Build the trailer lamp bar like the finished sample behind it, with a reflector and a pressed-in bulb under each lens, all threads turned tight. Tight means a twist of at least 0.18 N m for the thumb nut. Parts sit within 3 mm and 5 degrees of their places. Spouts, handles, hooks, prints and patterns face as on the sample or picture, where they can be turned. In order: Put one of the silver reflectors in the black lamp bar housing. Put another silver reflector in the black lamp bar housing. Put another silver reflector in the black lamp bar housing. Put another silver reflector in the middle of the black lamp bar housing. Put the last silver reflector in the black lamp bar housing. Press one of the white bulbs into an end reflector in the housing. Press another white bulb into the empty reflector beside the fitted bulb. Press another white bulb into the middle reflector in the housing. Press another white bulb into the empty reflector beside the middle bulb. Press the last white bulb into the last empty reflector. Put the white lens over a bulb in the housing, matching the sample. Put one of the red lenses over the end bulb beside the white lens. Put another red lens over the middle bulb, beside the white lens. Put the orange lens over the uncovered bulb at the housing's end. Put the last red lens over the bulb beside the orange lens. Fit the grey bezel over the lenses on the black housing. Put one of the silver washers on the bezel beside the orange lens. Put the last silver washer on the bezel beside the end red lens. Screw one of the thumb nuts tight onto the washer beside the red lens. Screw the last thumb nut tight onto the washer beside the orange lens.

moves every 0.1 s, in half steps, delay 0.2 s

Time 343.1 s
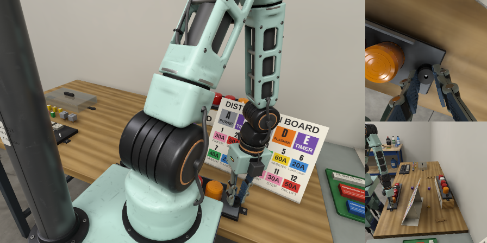C530 R552628364500600500596500527024e524475354

R500502502500614500500
R500500502500614500500
R499498504500618500500
R499498504500616500500e466514533
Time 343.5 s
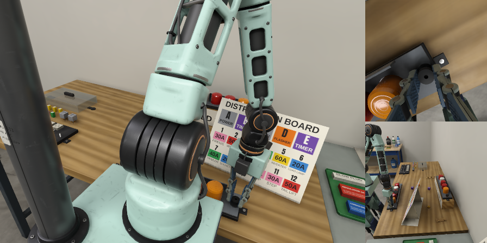C530 R552628364500600500575500434024e519477361

R499500504498614500500
R499498504498610500500
R499498504500586500500
R499498504500552500500
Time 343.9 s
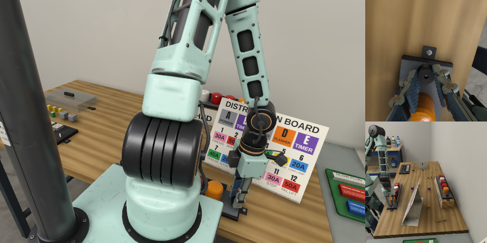C530 R552628364500600500495500400024e513480368

R499498504498540500500
R499498506498538500500
R499498506500538500500
R499498506500542500500
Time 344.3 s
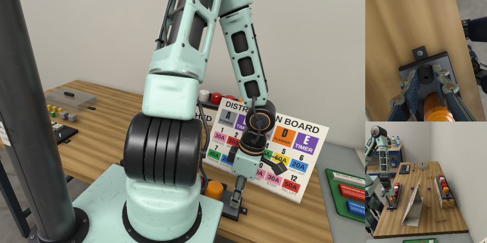C530 R552628364500600500454500411024e509482372

R501498504500570500500e478514521
R501498506500602500500
R501498506500612500500
R501498506500612500500
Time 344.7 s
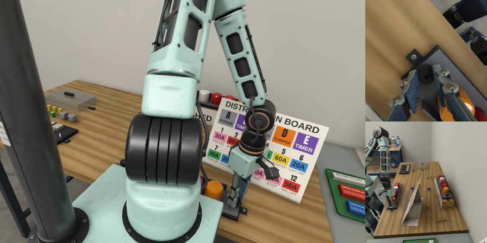C530 R552628364500600500419500442024e506484376

R501498506500586500500e478518523
R501498506500552500500
R501498506500540500500
R501498506500540500500
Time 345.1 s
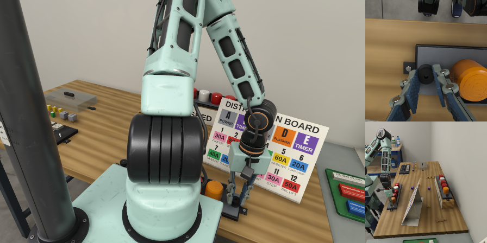C530 R552628364500600500400500510024e501488381

R501498506500538500500
R501498506500542500500
R501498504500572498500
R503498505500600498500e481522517
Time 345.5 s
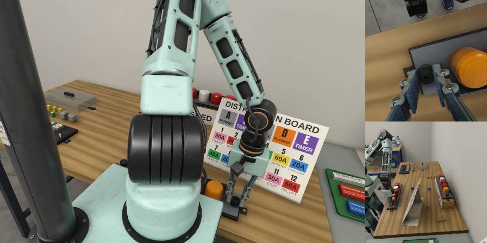C530 R552628364500600499408500540024e499490383

R503498505500614498500
R503498505500610498500
R503498505500582500500e484516514
R503498505500552500500
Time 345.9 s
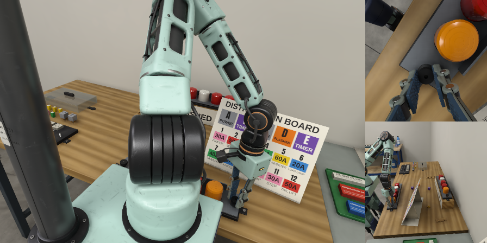C530 R552629364500600500461500592024e496494387

R503498505500542498500
R503498505500538498500
R503498505500538500500
R503498505500536500510
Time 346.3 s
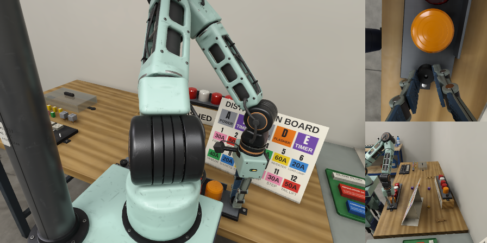C530 R552629364500600500499500600024e494497389

R503498505500522500509
R503498505500508500500
hold
R498500498
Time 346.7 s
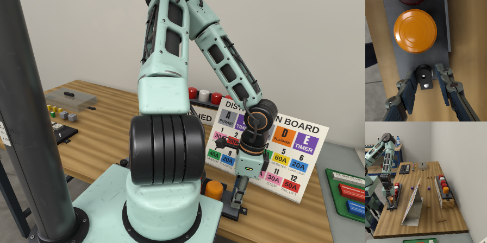C530 R552628364500600500524500597034e493498390

hold
hold
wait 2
R498500498500452500500e503494496
R497500495500406500500
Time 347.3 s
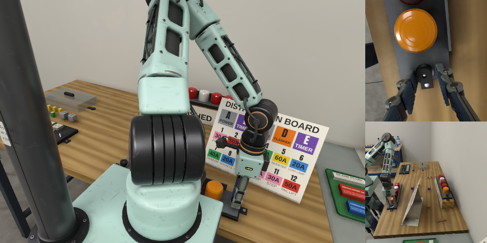C530 R552628364500600500524500597033e493498390

R496500497500390500500
R498500500502388500500e515478482
R500500500502388500500
R500500500500388500500
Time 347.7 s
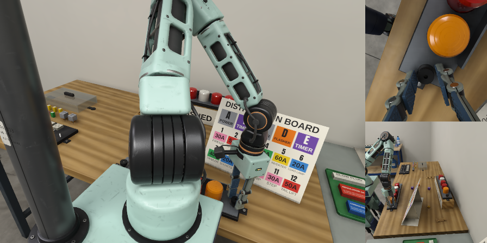C530 R551628364500600500459500591033e495495387

R500498500500388500500e517478481
R500498500502388500500
R500500500502388500500
R500500500500388500500e520480479
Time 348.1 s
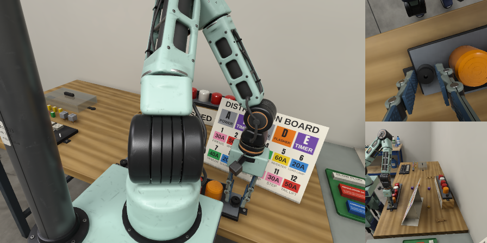C530 R551628364500600500404500528033e499490383

R500500500500390500500
R500500502500390500500
R502500500502388500500e525480472
R500500500502388500500
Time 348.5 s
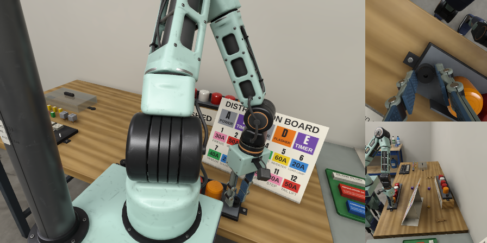C530 R551628364500600500415500447033e504485378

R500500500500390500500
R500498500500388500500
R500498500500388502500
R500500500500388502500
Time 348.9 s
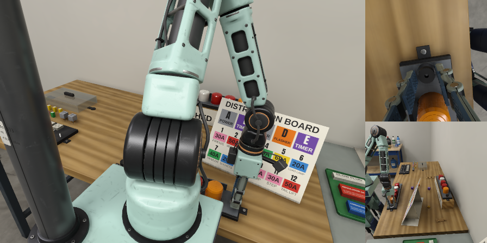C530 R552628364500600500484500401033e510481371

R500500500502388500500e526488474
R500500500502388500500
R500500500500388500500
R500500500500390500500
